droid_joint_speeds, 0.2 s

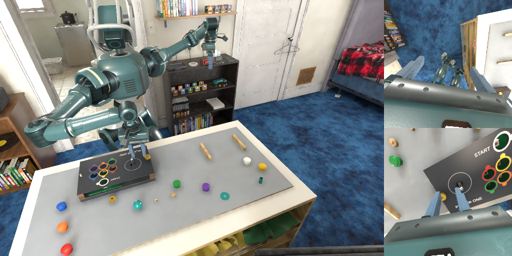R joints 77 71 -71 120 -90 98 98, 382 -305 984, 0 1 -100, -77 -64 0, 34. L joints 128 69 -97 106 112 -114 71, 370 347 1172, 0 0 -100, 50 -86 0, 110. Torso joints 397. Base. Camera 923 -722 1573, -44 68 -58, 85 53 -2

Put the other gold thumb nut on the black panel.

[-0.13, 0.58, 0.08, -0.33, 0.02, -0.12, -1.77, 0.69, 0.00, 0.00, 0.00, 0.00, 0.00, 0.00, -0.01, 0.00, 0.000, 0.000, 0.000, 0.00]
